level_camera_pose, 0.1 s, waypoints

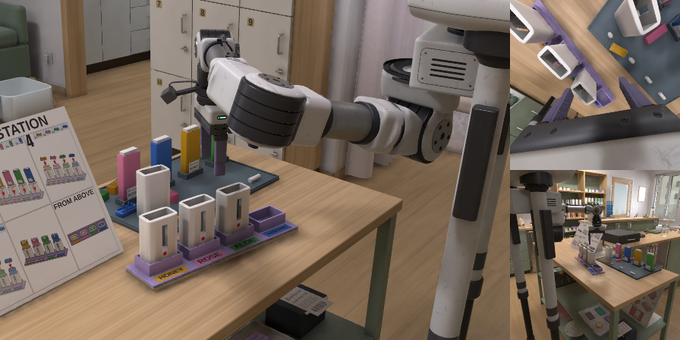R -59 533 1293, 1 100 -1, -33 1 94, 84. Base. Camera 702, 2 39 92, 100 -5 0
R485633573501600499467501594084 B500500500

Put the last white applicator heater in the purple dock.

R470636581500600500526500597084
